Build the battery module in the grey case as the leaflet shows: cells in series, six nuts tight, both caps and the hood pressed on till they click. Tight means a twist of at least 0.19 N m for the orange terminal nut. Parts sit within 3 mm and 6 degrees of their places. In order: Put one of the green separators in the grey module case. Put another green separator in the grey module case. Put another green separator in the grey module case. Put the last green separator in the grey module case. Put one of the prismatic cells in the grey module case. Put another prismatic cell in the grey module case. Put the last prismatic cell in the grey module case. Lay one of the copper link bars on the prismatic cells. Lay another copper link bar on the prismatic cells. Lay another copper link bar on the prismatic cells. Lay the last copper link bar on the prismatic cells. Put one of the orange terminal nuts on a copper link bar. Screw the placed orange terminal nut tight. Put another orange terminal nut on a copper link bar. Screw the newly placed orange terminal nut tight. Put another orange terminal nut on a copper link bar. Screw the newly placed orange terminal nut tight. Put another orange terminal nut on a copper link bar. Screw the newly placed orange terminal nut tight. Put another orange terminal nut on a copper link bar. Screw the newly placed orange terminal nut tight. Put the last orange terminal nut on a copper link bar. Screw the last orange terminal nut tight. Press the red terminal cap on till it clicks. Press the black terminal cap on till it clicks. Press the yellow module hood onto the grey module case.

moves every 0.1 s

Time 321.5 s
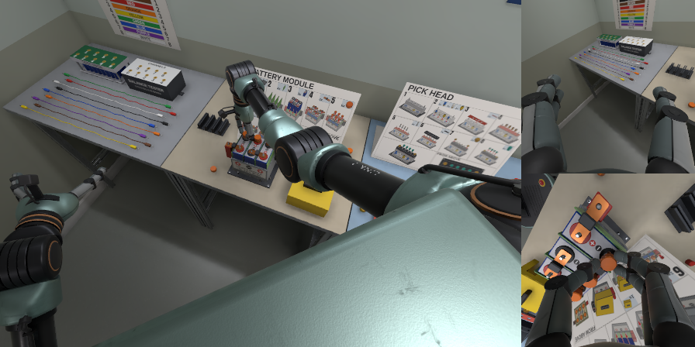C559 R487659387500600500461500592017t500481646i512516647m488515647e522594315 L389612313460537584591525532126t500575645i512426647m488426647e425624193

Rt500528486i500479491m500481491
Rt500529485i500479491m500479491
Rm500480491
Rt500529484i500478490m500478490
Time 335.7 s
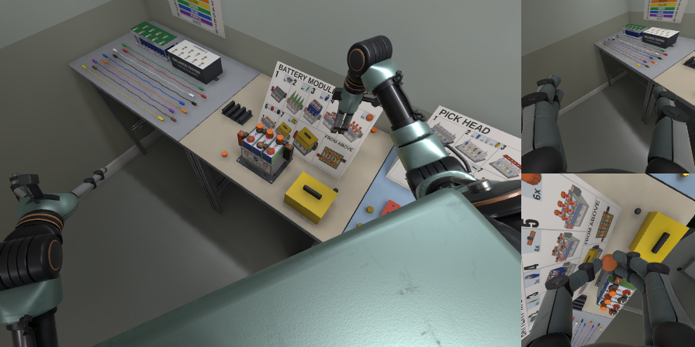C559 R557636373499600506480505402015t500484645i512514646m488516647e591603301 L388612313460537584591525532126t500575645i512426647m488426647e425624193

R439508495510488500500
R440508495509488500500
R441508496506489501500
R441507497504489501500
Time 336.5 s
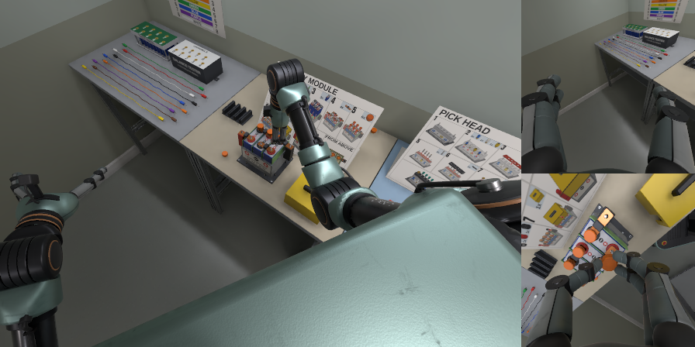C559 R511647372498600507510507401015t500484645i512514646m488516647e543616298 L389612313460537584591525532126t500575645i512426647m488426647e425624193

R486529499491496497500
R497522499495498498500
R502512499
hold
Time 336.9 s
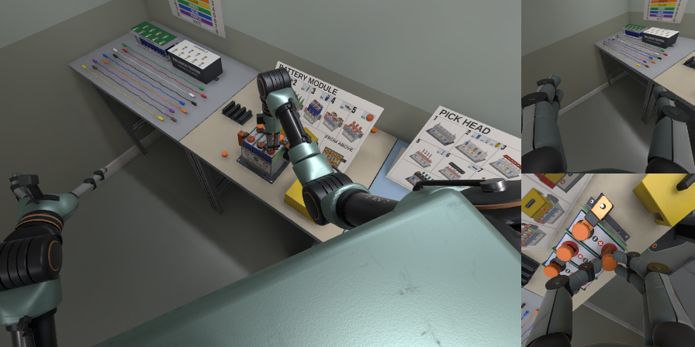C559 R509655372500600500514500401015t500484645i512514646m488516647e538614300 L389612313460537584591525532126t500575645i512426647m488426647e425624193

hold
hold
hold
hold
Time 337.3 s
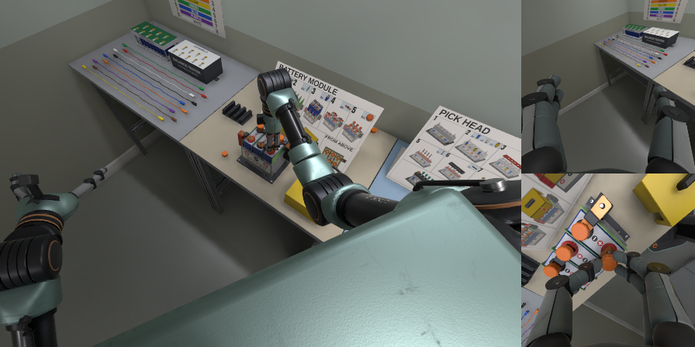C559 R509655372500600500514500401015t500484645i512514646m488516647e538614300 L389612313460537584591525532126t500575645i512426647m488426647e425624193

hold
Ri500494498m500490496
hold
R501499499
hold
R501499499
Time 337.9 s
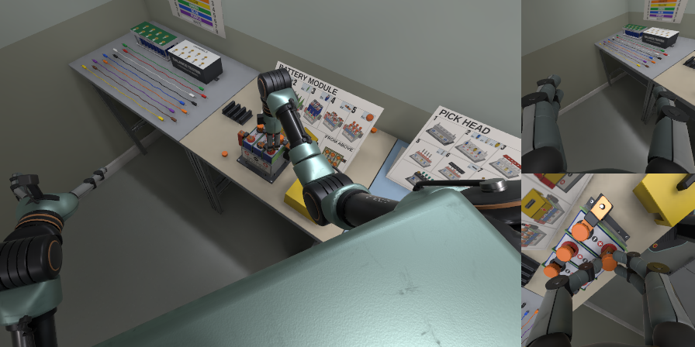C559 R509655372500600500514500401015t500484645i512514646m488516646e538614300 L389612313460537584591525532126t500575645i512426647m488426647e425624193

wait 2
R502500499
R502502499
R502503499
R501503499
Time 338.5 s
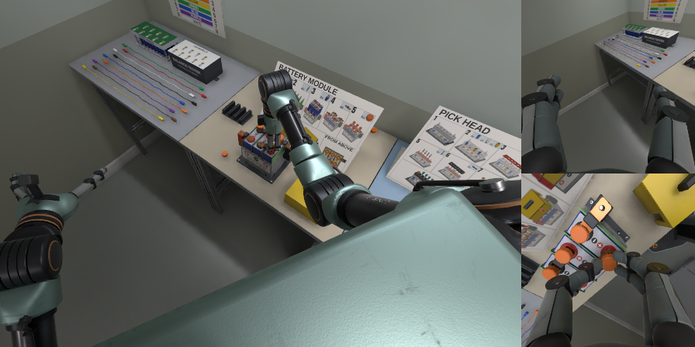C559 R509656372500600500514500401015t500484645i512514646m488516646e539615299 L389612313460537584591525532126t500575645i512426647m488426647e425624193

R501504499
R501504499
R501504499
R501503499
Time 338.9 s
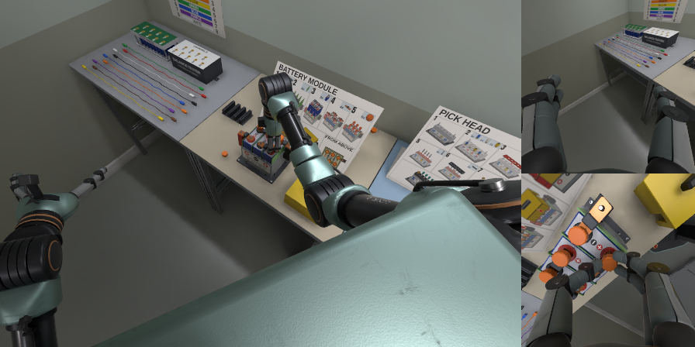C559 R510658372500600500514500401015t500483645i512514646m488516646e539615299 L389612313460537584591525532126t500575645i512426647m488426647e425624193

R500502499
hold
hold
R500500499500523500500
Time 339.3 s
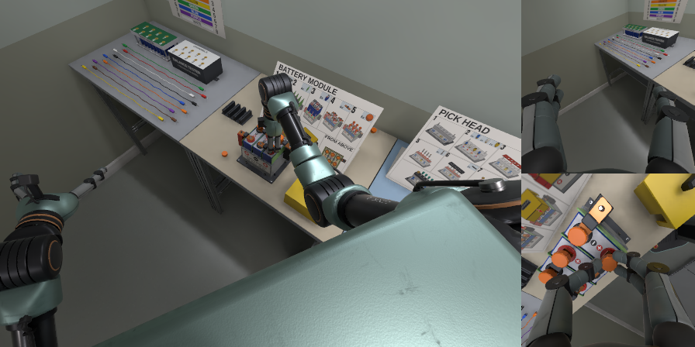C559 R510658372500600500511500401015t500483645i512514646m488516646e539615299 L388612313460537584591525532126t500575645i512426647m488426647e425624193

R500500499500547500500
R501500499500558500500
R500500499500560500500
R500500499500559500500t500509497i500495499m500491497
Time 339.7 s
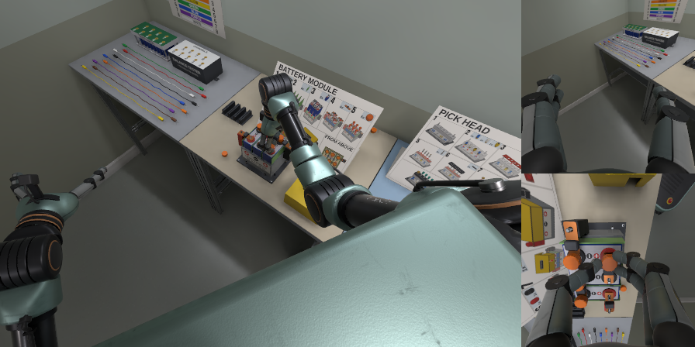C559 R510658372500600500434500425015t500483645i512514646m488516646e539615299 L388612313460537584591525532126t500575645i512426647m488426647e425624193

R500500499500558500500
R501500499500559500500
R501500499500560500500
R501500499500561500500
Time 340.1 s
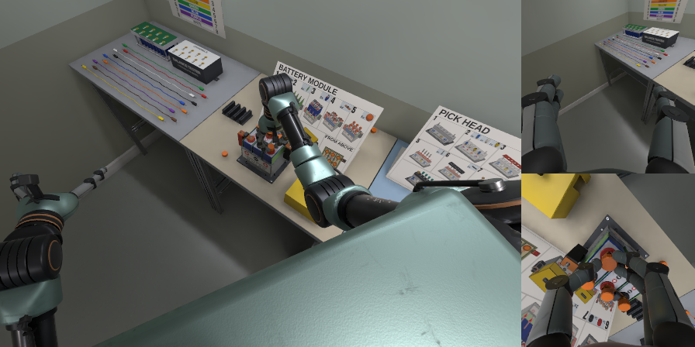C559 R510658372500600500400500499015t500483645i512514646m488516646e539615299 L388612313460537584591525532126t500575645i512426647m488426647e425624194

R501500499500559500500
R501500499500559500500
R500500500500558499500
R500500500500560499500
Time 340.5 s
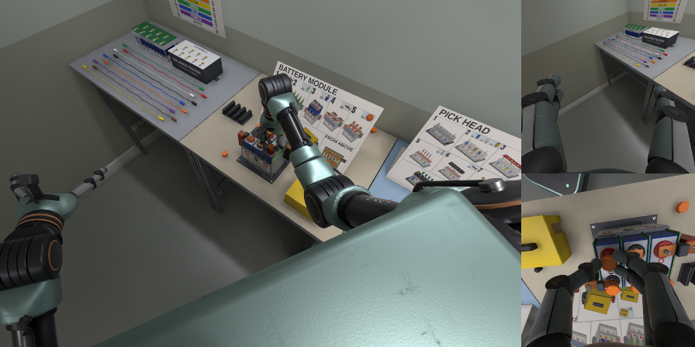C559 R510658371500600500433501575015t500483645i512514646m488516646e539615299 L388612313460537584591525532126t500575645i512426647m488426647e425624194

R500499499500559500500
R501499499501560500500
R501500500500559500500
R501499499500559500500
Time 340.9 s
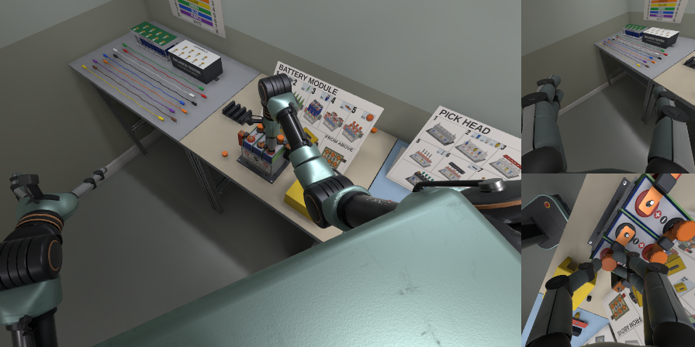C559 R509658371500600500513500599015t500483645i512514646m488516646e539615299 L389612313460537584591525532126t500575645i512426647m488426647e425624193

R501499499500559500500
R501499499500559500500
R501499499500559500500
R501499499500558500500
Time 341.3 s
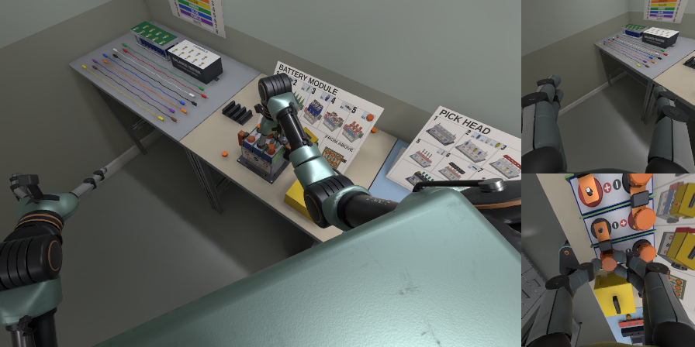C559 R509658371500600500583500556015t500483645i512514646m488516646e539615299 L389612313460537584591525532126t500575645i512426647m488426647e425624193

R501499499500560500500
R501499499500560500500
R501499499500560500500
R500499499500560500500
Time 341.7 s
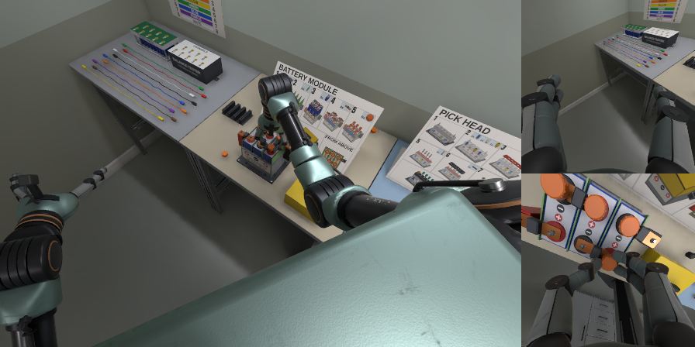C559 R509658371500600500597500474015t500483645i512514646m488516646e539615299 L389612313460537584591525532126t500575645i512426647m488426647e425624193

R500499499500560500500
R500498499500557500500t500509497i500496498m500493498
R500498499500524500500t500504499i500498499m500497499
R500498499500479500500t500499500i500501500m500501500
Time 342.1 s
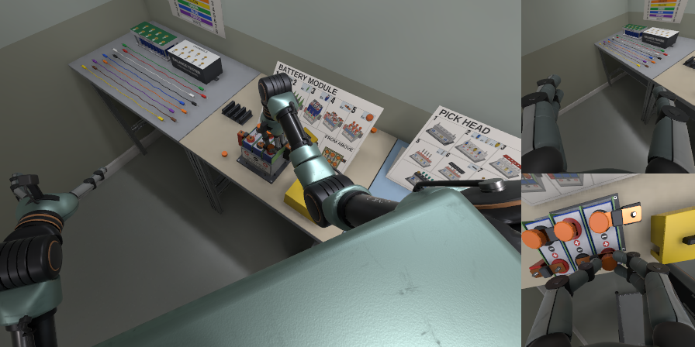C559 R509658372500600500571500430016t500483646i512515646m488516646e538615299 L388612313460537584591525532126t500575645i512426647m488426647e425624193

R500497498500450500500t500498500i500502500m500502500
R500496498500442500500t500497500i500503500m500503500
R500496498500441500500t500497500i500503500m500503500
R500497499500440500500m500502500
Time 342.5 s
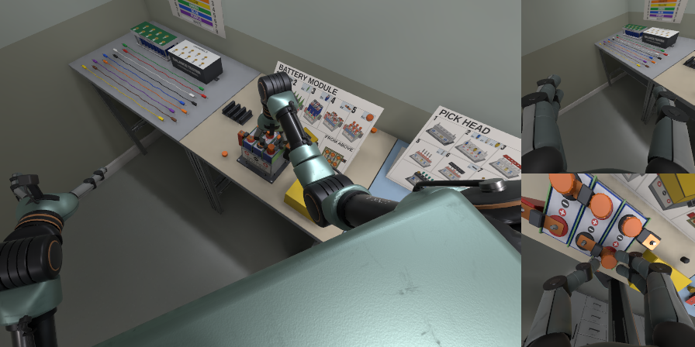C559 R509657371500600500600500504023t500479646i512518647m488519646e538615299 L389612313460537584591525532126t500575645i512426647m488426647e425624193

R501499499500440500500i500503500
R501499498500440501500m500501500
R501499498500441501500
R502499499500441500500
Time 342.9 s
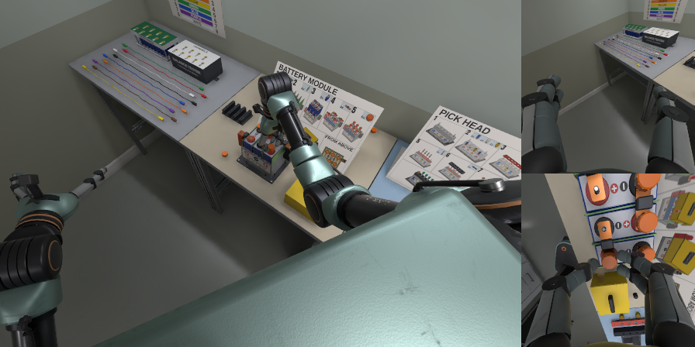C559 R509657371500600500563500578025t500478646i512520647m488520646e539615299 L389612313460537584591525532126t500575645i512426647m488426647e425624193

R502499499500440500500
R501499499500440500500
R501499499500441500500
R501499499500441500500
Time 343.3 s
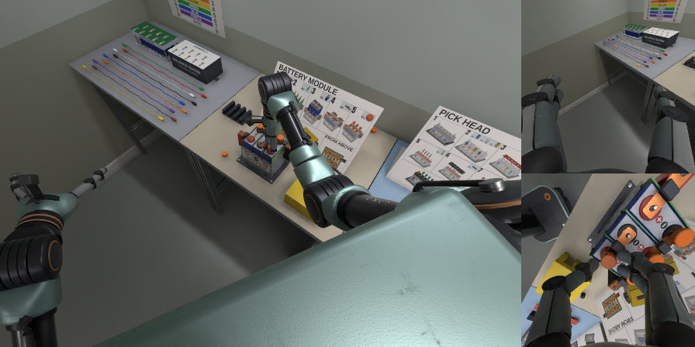C559 R510657371501600500482500598025t500478646i512520647m488520646e538615299 L389612313460537584591525532126t500575645i512426647m488426647e425624193

R501499499500441501500
R501499499500440501500
R502499500500441500500
R502499500500441500500
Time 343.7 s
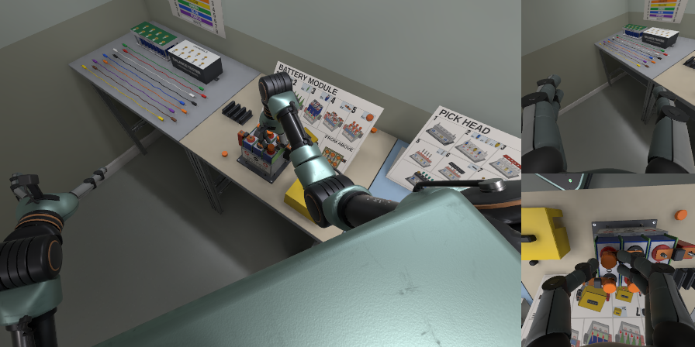C559 R510657371500600500414500551025t500478646i512520647m488520646e539615299 L389612313460537584591525532126t500575645i512426647m488426647e425624193

R501499500500440500500
R501499500500440500500
R500499500500441500500
R500499500500440500500
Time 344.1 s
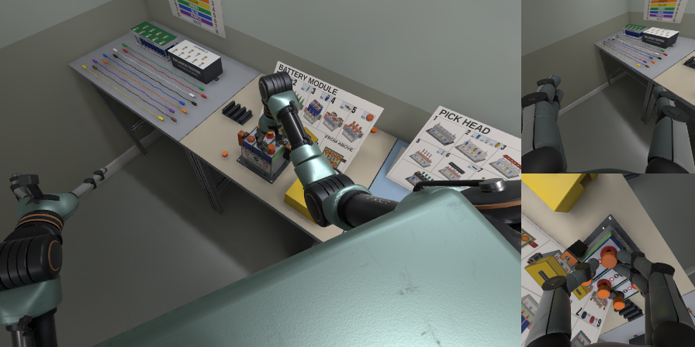C559 R510657372500600500405500468025t500478646i512520647m488520646e539615299 L389612313460537584591525532126t500575645i512426647m488426647e425624193

R500499499500441500500
R500500499500441500500
R500501499500441501500
R500501499500441501500t500506500i500495500m500495500
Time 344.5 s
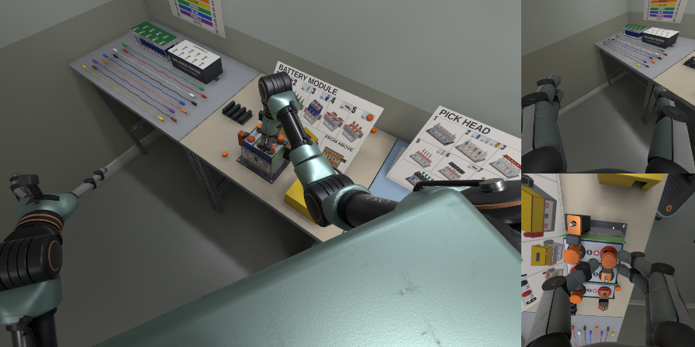C559 R509657372500600500462500408025t500478646i512520647m488520646e539615299 L389612313460537584591525532126t500575645i512426647m488426647e425624193

R501501499500440500500
R500500499500452500500t500506500i500495500m500495500
R500499499500475500500t500501500i500495500m500498500
R500499499500492500500t500503499i500499500
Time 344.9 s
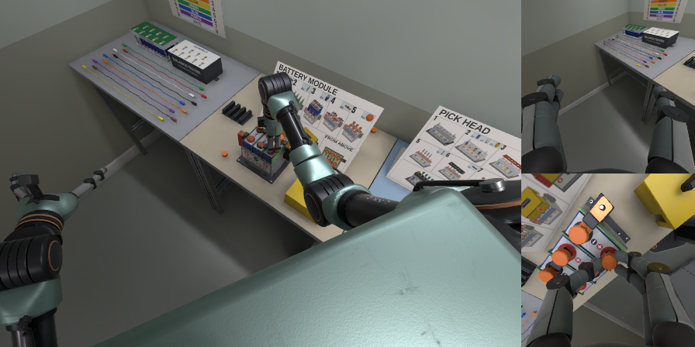C559 R509658372500600500515500401017t500482646i512516647m488517647e539615299 L389612313460537584591525532126t500575645i512426647m488426647e425624193

Rt500507497i500496498m500496498
Rt500511496i500494498m500493498
R501499499501511500500t500511495i500492497m500493497
R501499499501533500500t500511496m500493498
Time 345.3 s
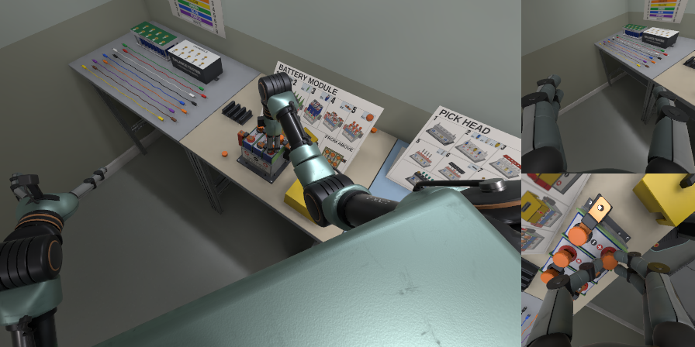C559 R509658372500600500504500400015t500484645i512516647m488516646e539615299 L389612313460537584591525532126t500575645i512426647m488426647e425624193

R501499498500552500500t500510496
R501499498500558500500
R501499498500558500500
R501499498500560500500
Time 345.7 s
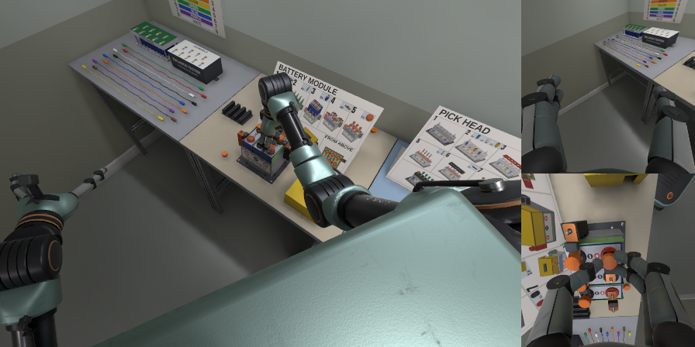C559 R510658372500600500430500429015t500484645i512516646m488516646e539615299 L388612313460537584591525532126t500575645i512426647m488426647e425624193

R501499498500559500500
R500499498500559500500
R500499498500559500500
R500499499500559500500
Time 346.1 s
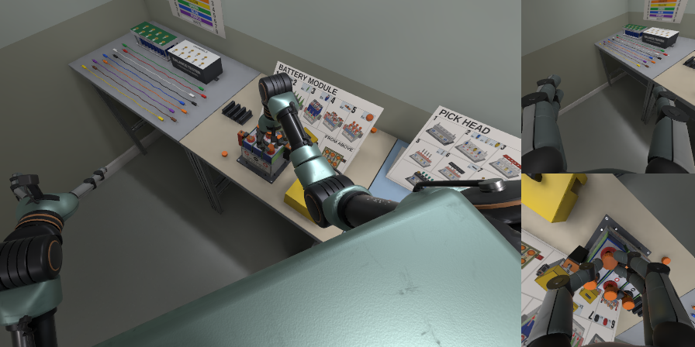C559 R510658371500600500400500507015t500484645i512516646m488516646e539615299 L388612313460537584591525532126t500575645i512426647m488426647e425624193

R500499499500559500500
R500499499501559500500
R500499499501560500500
R500499499500559500500
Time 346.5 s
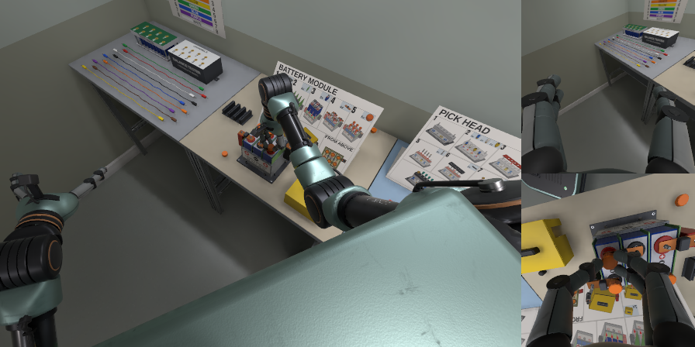C559 R510658371500600500439500579015t500484645i512516646m488516646e539615299 L388612313460537584591525532126t500575645i512426647m488426647e425624193

R500499499500560500500
R500499500500560500500
R500499500500559500500
R500499500500560500500
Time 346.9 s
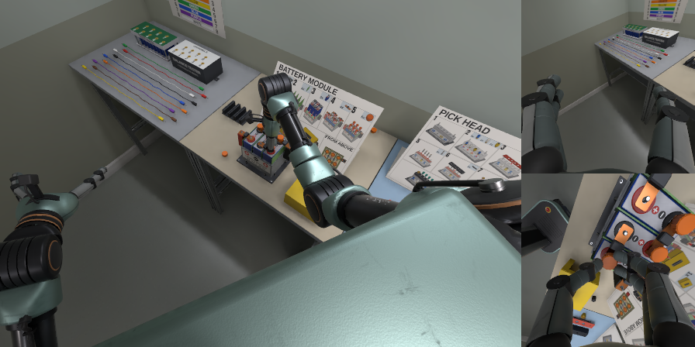C559 R509658371500600499521501598015t500484645i512515646m488516646e539615299 L388612313460537584591525532126t500575645i512426647m488426647e425624193

R500499500501559500500
R500499500501559500500
R501499500500559500500
R501499500500559500500
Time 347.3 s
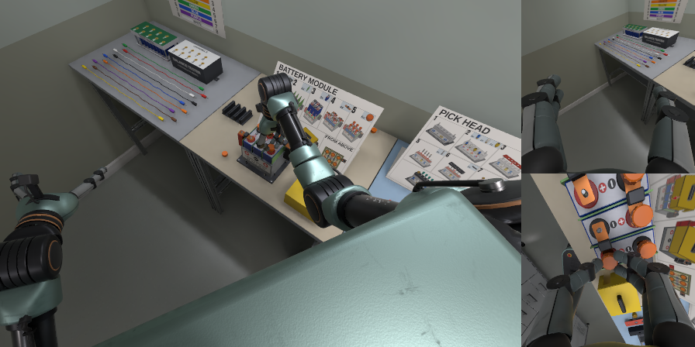C559 R509658371500600500587500549014t500484645i512515646m488516647e539615299 L389612313460537584591525532126t500575645i512426647m488426647e425624193

R501499500500560500500
R501499500500559500500
R501499500500559500500
R501499500500559500500
